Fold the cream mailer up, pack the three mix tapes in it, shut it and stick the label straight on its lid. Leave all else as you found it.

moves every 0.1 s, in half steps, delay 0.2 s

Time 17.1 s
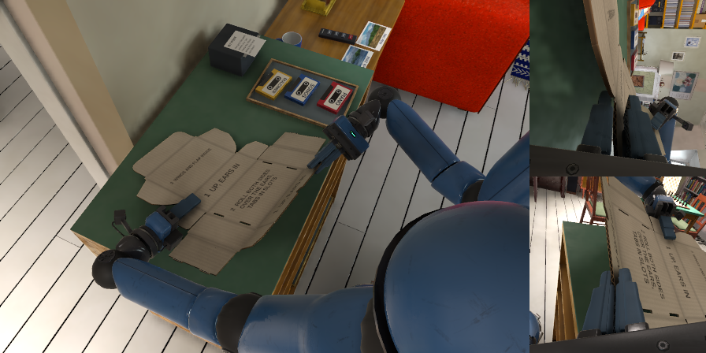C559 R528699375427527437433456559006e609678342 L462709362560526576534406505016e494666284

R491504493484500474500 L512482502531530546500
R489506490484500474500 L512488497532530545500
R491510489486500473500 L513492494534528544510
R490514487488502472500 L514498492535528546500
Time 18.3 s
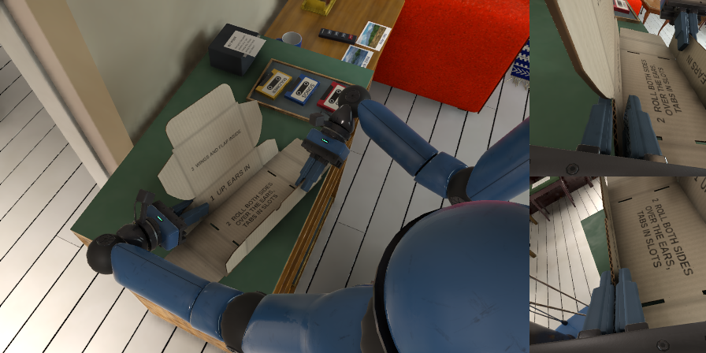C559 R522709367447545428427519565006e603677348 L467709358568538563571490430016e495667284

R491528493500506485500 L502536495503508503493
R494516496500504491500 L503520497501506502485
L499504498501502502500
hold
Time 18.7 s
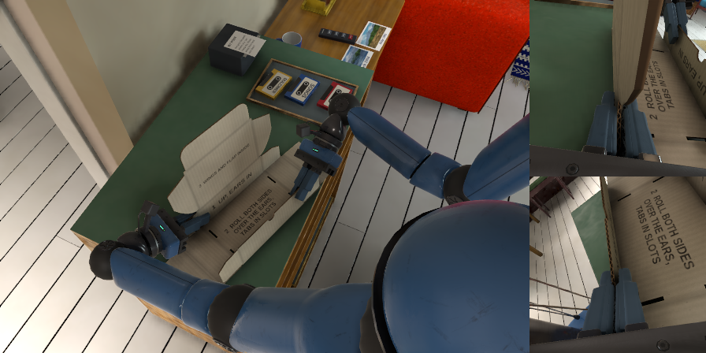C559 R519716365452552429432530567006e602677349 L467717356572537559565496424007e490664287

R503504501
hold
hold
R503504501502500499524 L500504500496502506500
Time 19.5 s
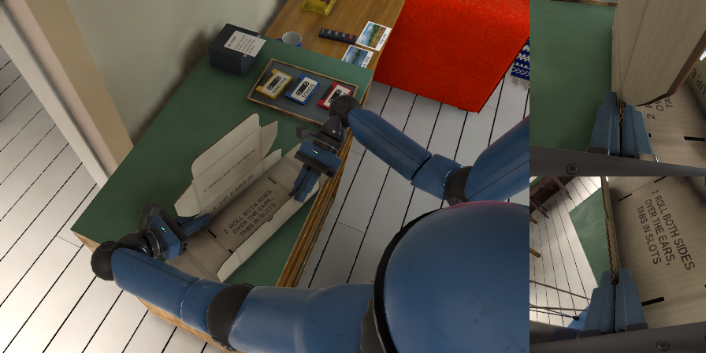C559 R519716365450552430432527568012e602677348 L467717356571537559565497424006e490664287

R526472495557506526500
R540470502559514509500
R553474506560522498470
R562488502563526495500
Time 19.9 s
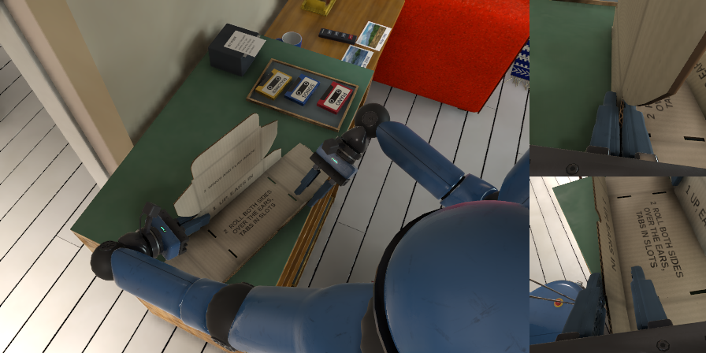C559 R525712363437563455432483571030e615678335 L467717356572537559565497424006e490664287

R567502499560526493500
R561508500552522495500 L500508500491502508500
R551508502546520495500
R541512504541518495500
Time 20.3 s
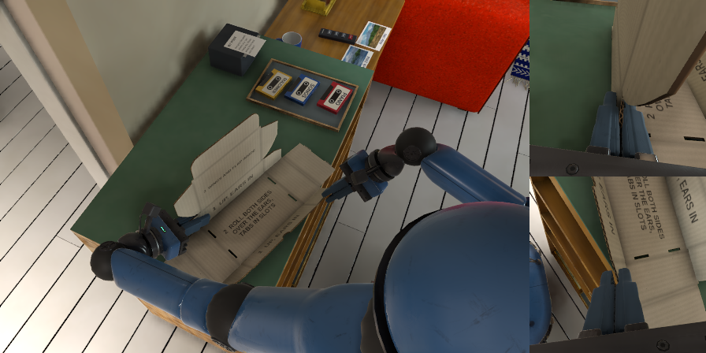C559 R538710363436577500444453568000e638671319 L467717356572537559565497424006e490664287

R514528512532512497500
R484544524522508499500
R462552532512506497500
R451548537499502494500
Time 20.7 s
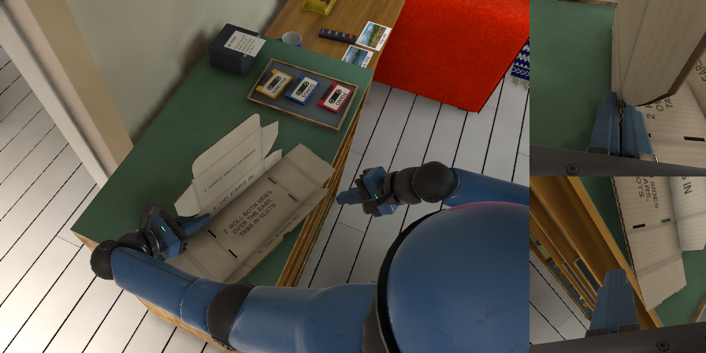C559 R544715365439574528450437559000e657664326 L467717356572538559564497424006e490664287

R448518540489500485500 L499510498491500510500
R449488537482498479500 L499510498
R443476525477496477500
R439478509475496474500
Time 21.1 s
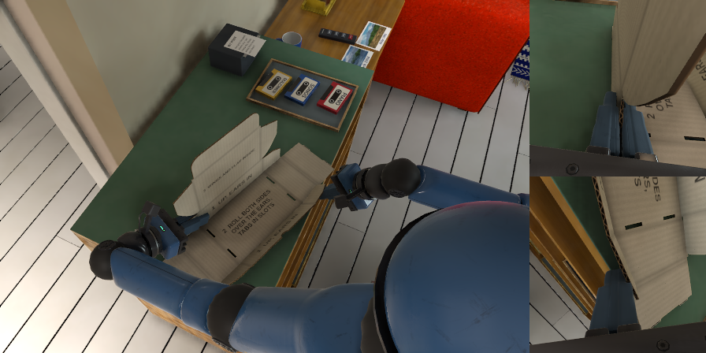C559 R534721373445579527446442561000e643671328 L466717356570539560565498424006e490664287

R439480489475496472500
R442482471475496474500
R456492454483498481500
R471502443490498491500 L501510497489502509500
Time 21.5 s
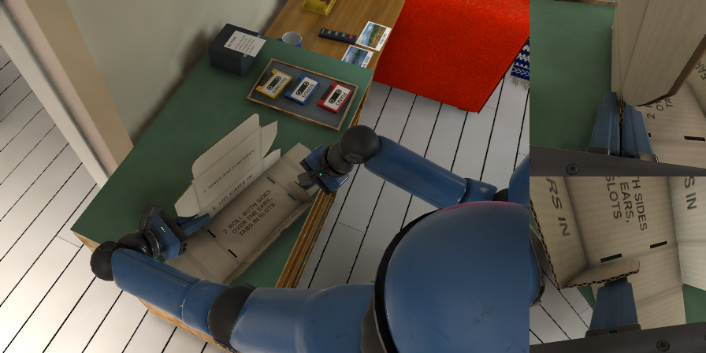C559 R521716373461592510435465568000e619678336 L467717356571538559565497424006e491664286

R486510447
R495514459
R500512476
R502504499496500502500 L499512503
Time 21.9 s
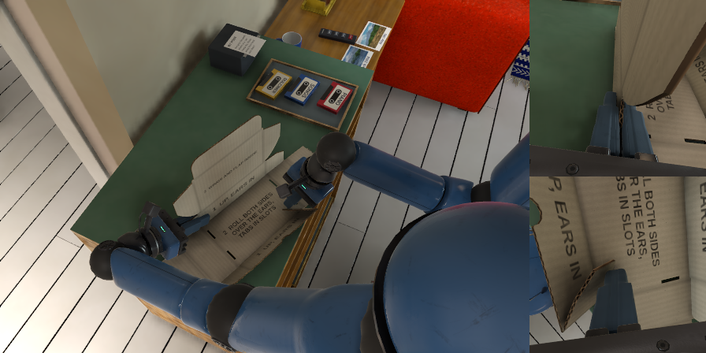C559 R516717362467594504432474569000e610678340 L467717356572538559564496424006e490664287

R517496539481496506500
R534490573465494511500 L498512501490500511500
R536488589457494516500
R529490592452494521500
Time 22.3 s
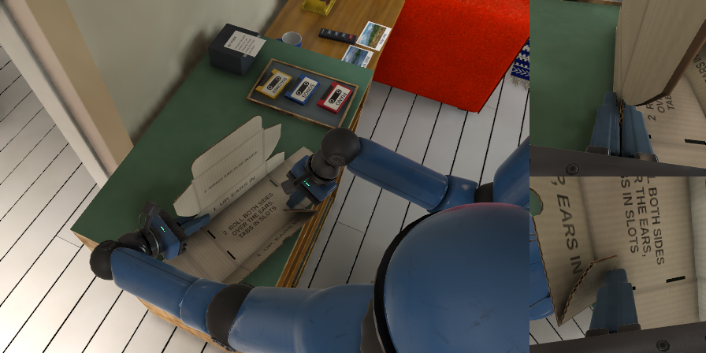C559 R518718366465593493432479570000e611678339 L467717356572538558564496424006e490664287

R515494589453498527500
R500498585452504534500
R490502578451508539500
R485502576453510538500
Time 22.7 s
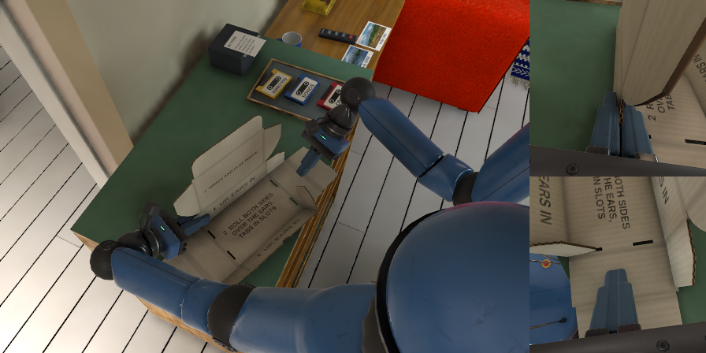C559 R523716385449577461432492573000e605678345 L467717356571538559565496424006e490664287

R475502572460506535500
R461504565471502528500
R452506545480496520500
R449508518486490513500
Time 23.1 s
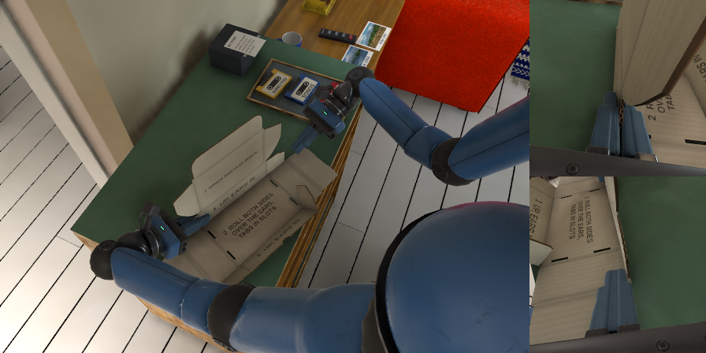C559 R519716402429543444437499578000e598674363 L467717356571538559565496424006e490664287

R450510500490488511500 L500512500488500512500
R464508472491488510500 L500512500
R485508445492488508500
R506506434495492504500
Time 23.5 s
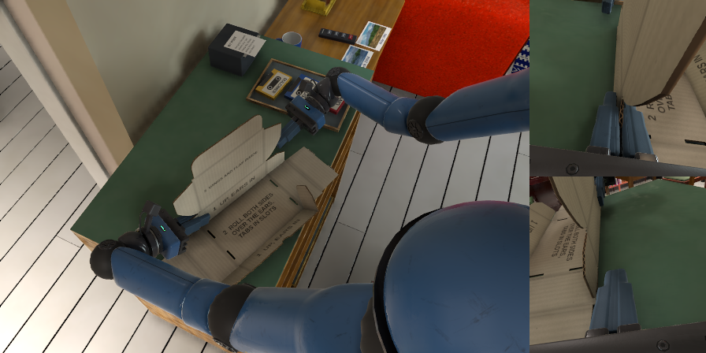C559 R508717405430528435432500573000e586664382 L467717356571539559565496424006e491664287

R522500434 L500512500490502513500
R515498435
R494498435
R469500444 L498512501490500511500
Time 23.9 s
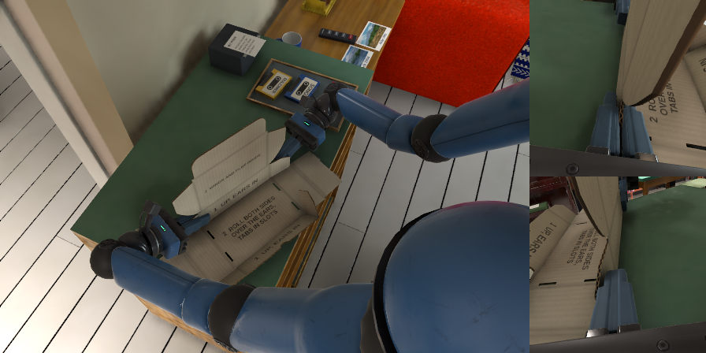C559 R510718391432525431428500570000e588669374 L467717356571539558565496424006e491664287

R452502455
R447504473
R451504488
R469500498 L499512503492496512500
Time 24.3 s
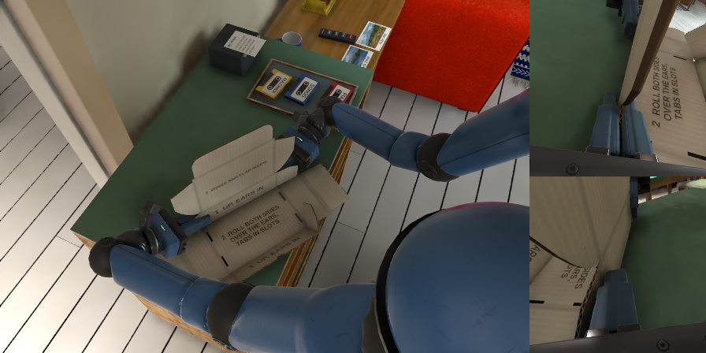C559 R502718380432524431428500570000e590672365 L467717355572540556563495422007e490664287

hold
R512498519
R541496545 L508514508
R562496563
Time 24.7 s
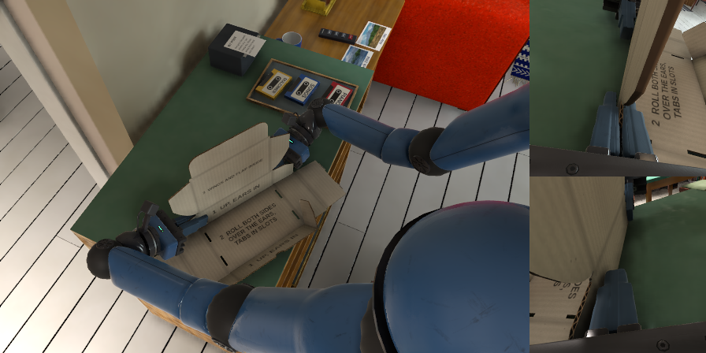C559 R498718380433524430428500569000e586670367 L466717355571541557564495424006e490664287

R565496565499500498500
R545498544
hold
R501500502
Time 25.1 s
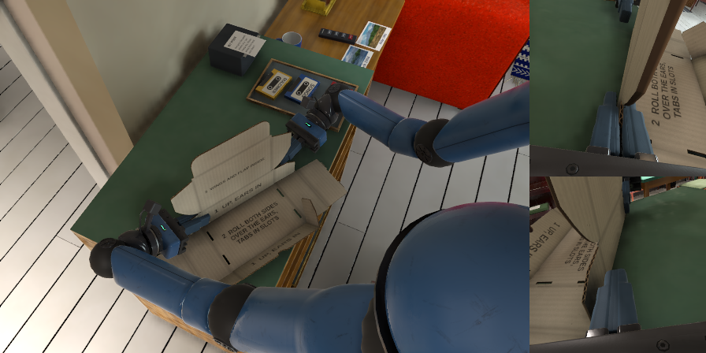C559 R511717393432524430428500570000e589670372 L467717356571540557564495424006e491664287

hold
R500500500
R510504489500504500500
R523508473500510500500
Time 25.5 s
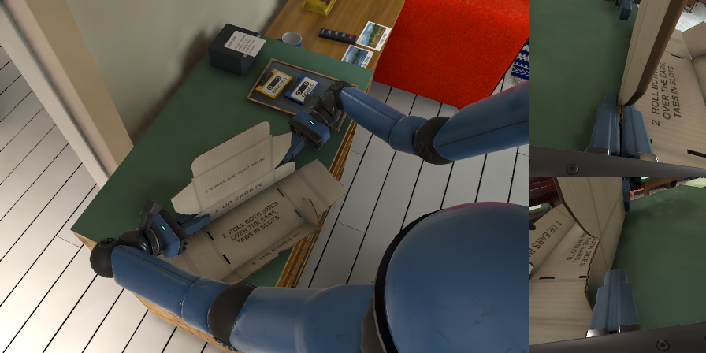C559 R512717393433524430428500570000e590669373 L467717356571540557564495424006e491664287

R526506460500508500500
R522500456
R512498453
R503500453
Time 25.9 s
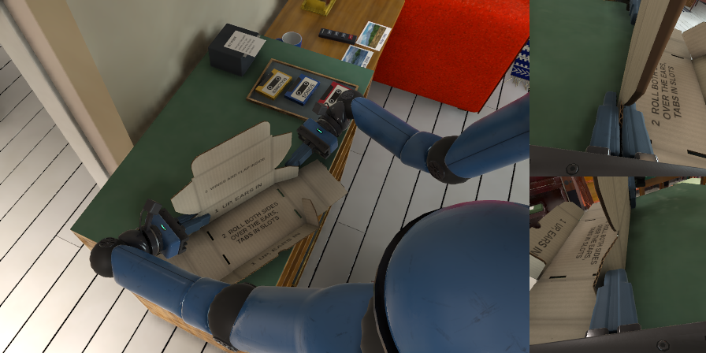C559 R516718387429525434432500573000e595674364 L467717356572540557564495423006e491664287

R493500453
R485498454
R487498471
R495500489
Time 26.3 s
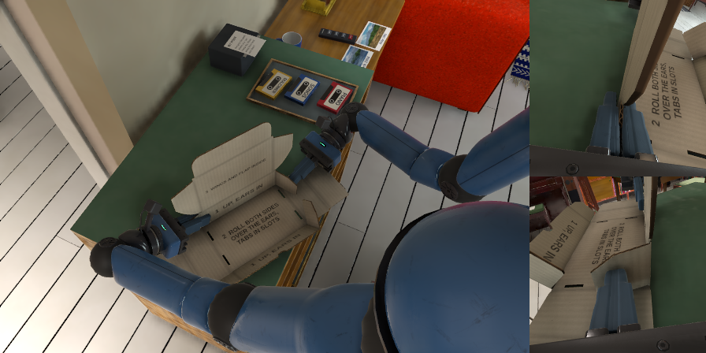C559 R516718377429525434432500573000e600676355 L467717356572540557564495423006e491664287

L496512502
hold
hold
R475500493
R451502488500498500500
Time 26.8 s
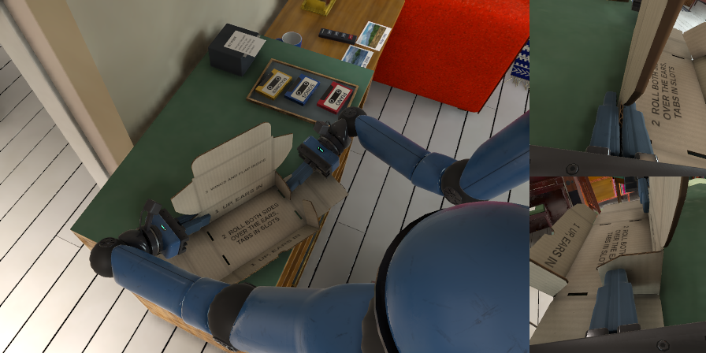C559 R515718374429525434431500573000e601677352 L467717356572540557564495423006e491664287

R443502499500496500500
R447502514500496500500
R452500525500496500500
R459500531
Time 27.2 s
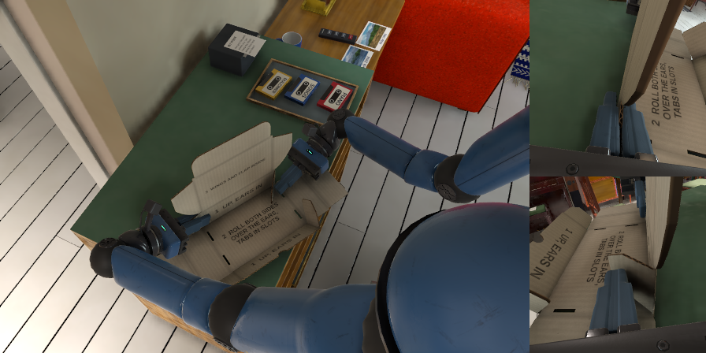C559 R507718372431524432430500572000e596676356 L467717355571540557564495423006e491664287

R463500531500498500500
R470500526
R481500517
R498500510
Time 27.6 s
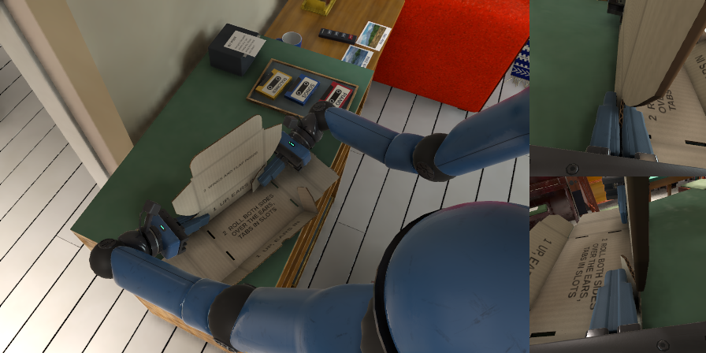C559 R498718379432524430428500570000e587671366 L467717356571540558565496424006e491664287

R528498529
R556496554
R569496564
R565496559500498500500
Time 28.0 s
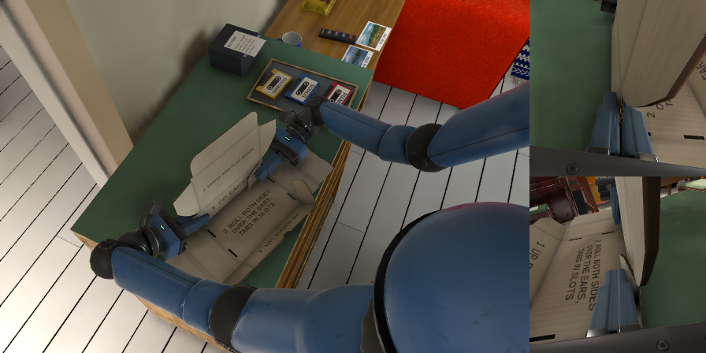C559 R498718383432524430428500570000e585669369 L467717356570540559565496424006e491664286

R539498535
R514500512
hold
hold
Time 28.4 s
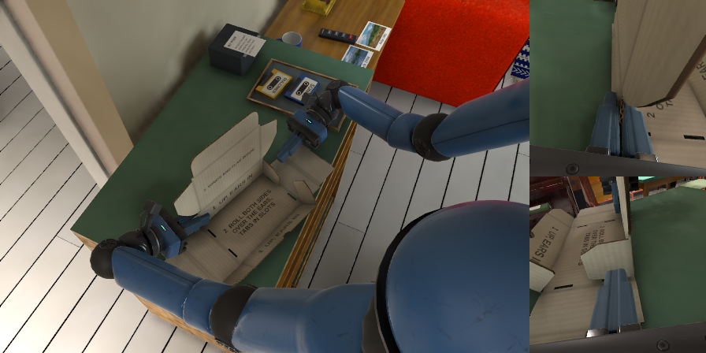C559 R511717395433524430428500569000e588668375 L467717356570540559565497424006e491664286

hold
hold
hold
R545500498508500492540
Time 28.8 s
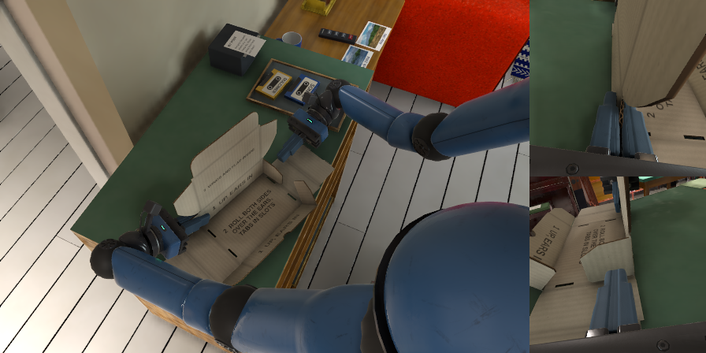C559 R511717395433524430428500569000e588668375 L467717356570540559565497424006e491664287

R588500497516500487540
R604498494517500484540
R606498493515500485540
R607500495517502484540
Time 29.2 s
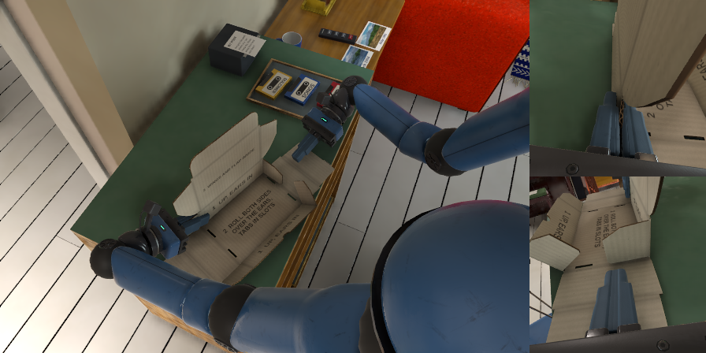C559 R523717394435534432428500569000e595672368 L467717356571540559565496424006e491664287

R601502498520504485540 L499512498491502508500
R589518499521504484540 L497504497497498503500
R574532499521504484540 L494494496505492496500
R544524501513502490540 L492484497510488489500
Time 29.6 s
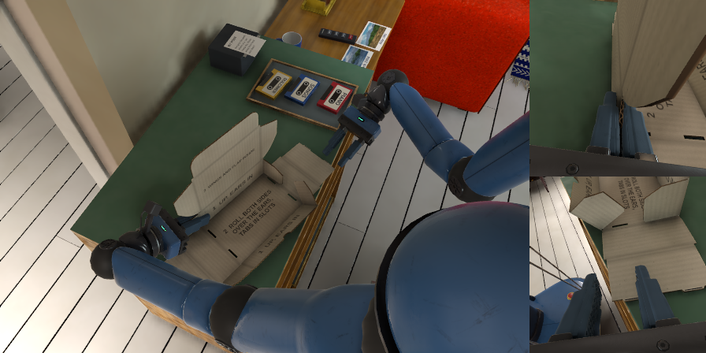C559 R546717393438551440430498571045e605677354 L467717356570540559565496424006e491664286

R514508498505500496527 L493482494515490485500
R490502487497496497500 L497488497510494489500
R476502475495492498500
R473502473495492498500
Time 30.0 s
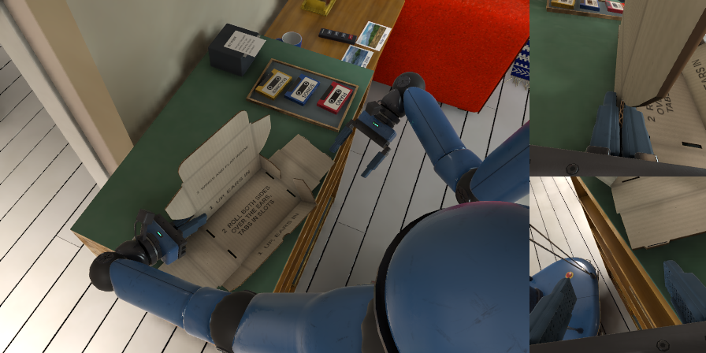C559 R553721393441559445431497572094e608678348 L465714355569530566570496429006e491665284

R474498470
R478478464509506505500 L503506501498498505500
R479458457522514510500 L503510503491496510500
R470452452534518503500 L505512502488494512500
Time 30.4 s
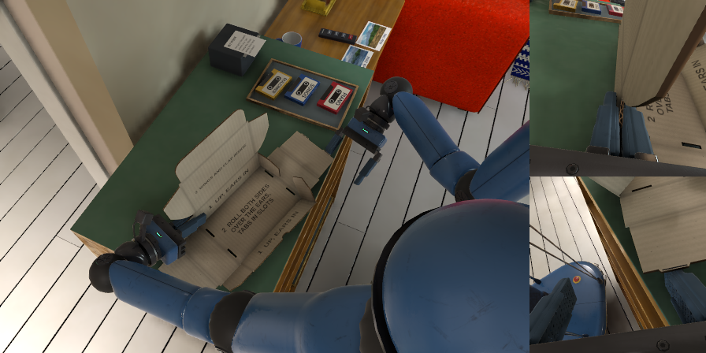C559 R547721387443558442428499569094e608678347 L465714355568530567571496429006e491665284

R460456454543522494500 L503514503488494512500
R458470457546524491500 L504514505488494512500
R457484462544524490500 L502514506488494512500
R463494470541524489500 L502512504490496511500
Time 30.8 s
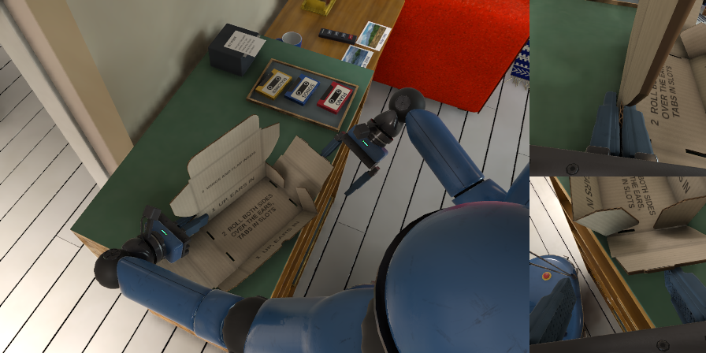C559 R540712376437572470439479576094e616677328 L466717356563541566574495432006e496668283

R468500477536524489500 L499512503
R471504478534522488500
R471506478534522483500
R473504479531522482500
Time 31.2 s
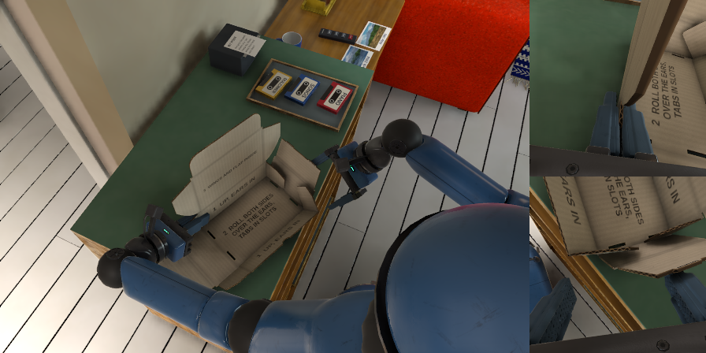C559 R533711370443582504450461577094e632674324 L467717356562541567575495434006e498669282

R482500488519516489500
hold
hold
hold
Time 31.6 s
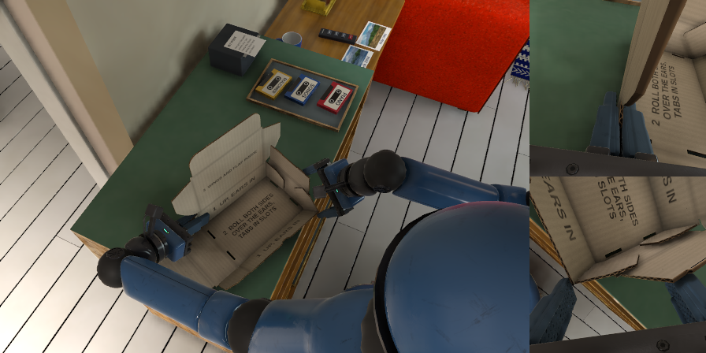C559 R528711366453584527456451575094e633675335 L466717356562541567575495434006e498669282

hold
R500500485500506500500
R498500475500512500500 L500514500491500510500
R481496495502508495500 L500512500490510513500
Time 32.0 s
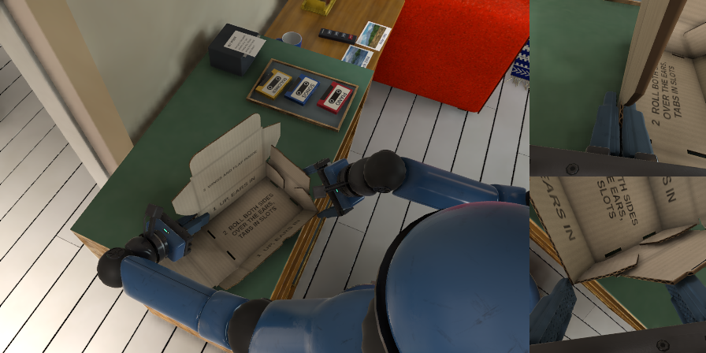C559 R528711366453584528457451576094e633675335 L467717356562541567575495434006e498669282

R461492521503504492500 L502512499490522513500
R452490534505500491500 L503514497488528514500
R452492534506496489500 L503516497488528514500
R456494515509480476500 L504516498488520512500
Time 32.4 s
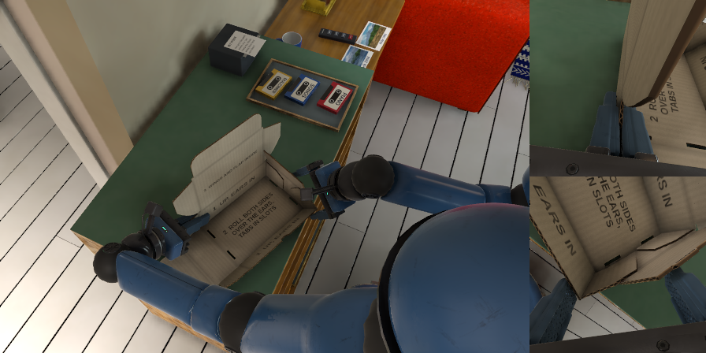C559 R523710366458585532459451577094e627676338 L467717356568541561568497427006e495667284

R461500491512460462500
R468510477503448457500
R472518475491448460500
R481520486481466467500
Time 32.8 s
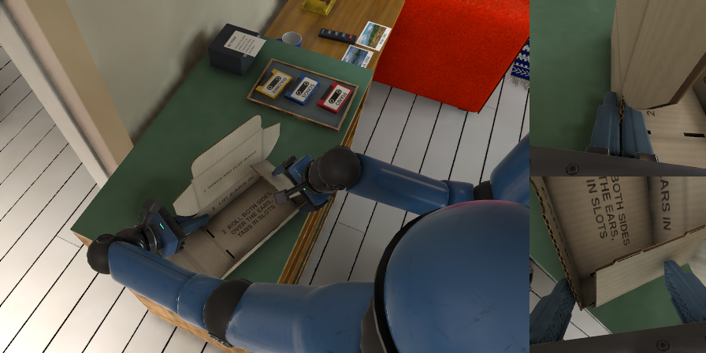C559 R515709367471591531435458563094e611678340 L467717356573542554561498421006e489663288

R490522498472486471500
R495526504468496472500
R500526504472496475500
R513522499489482490500
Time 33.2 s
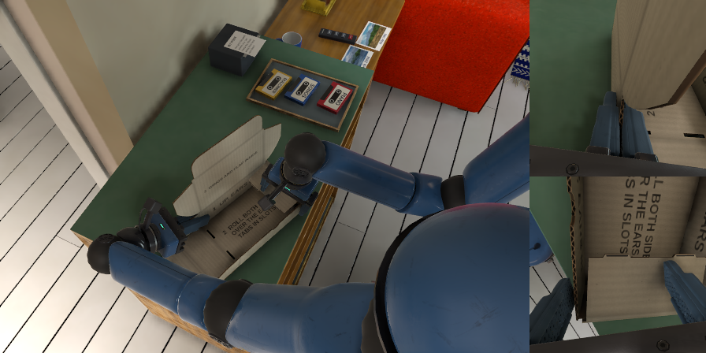C559 R512714364490599511416486552094e595677343 L467717355573542554561497421006e489663288

R524518496508466503500
R526516504517454508500
R519514518518446507500
R511508526520444506500
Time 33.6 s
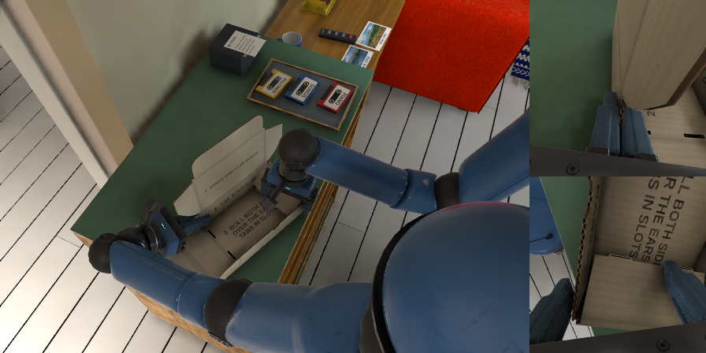C559 R515717364494600508408492537094e593676344 L468718356573542553560496420006e489663288

R507506527522444506500
R504506529526446504500
R499504533530450504500
R495502535533452505500 L497510499
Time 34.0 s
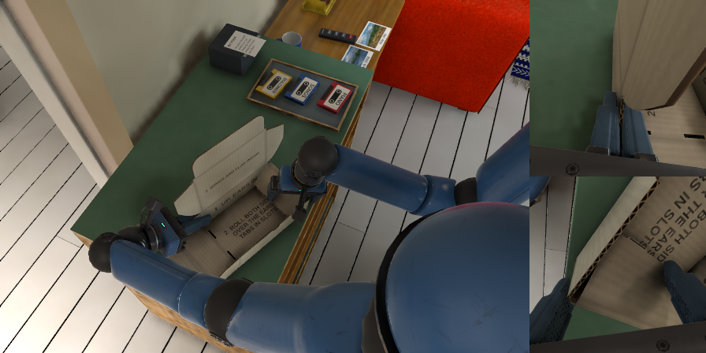C559 R517719369483597519401484494094e602678342 L468717356573542553560496420006e489663289

R494502535533454505476
R486504532537456504500
R475506528539460505460
R467514519537466504460
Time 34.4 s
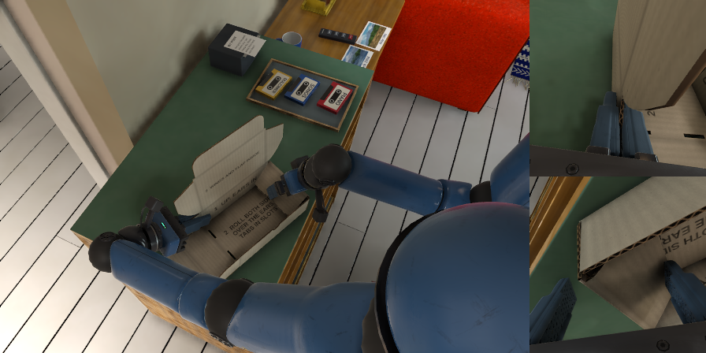C559 R516719376470589533412487454094e610678340 L468717356573543553560496420006e489663288

R468520512530472500460
R480516504517484499500
hold
R501500502500500500460
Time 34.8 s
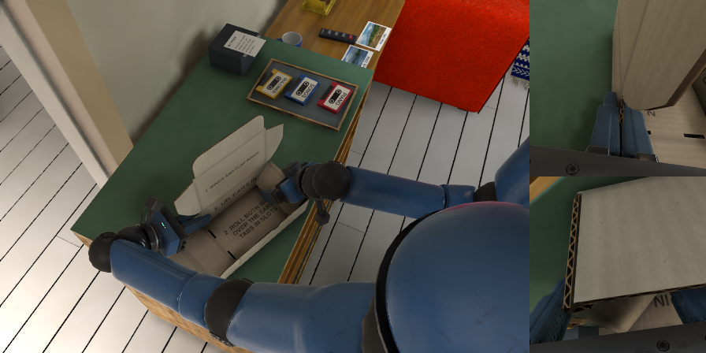C559 R509722380459579545426500432094e612678340 L468717356573543553560496420006e489663288

R504498505500502500460
R508498508501504502460
R505498507502504504460
R501496502502502504490
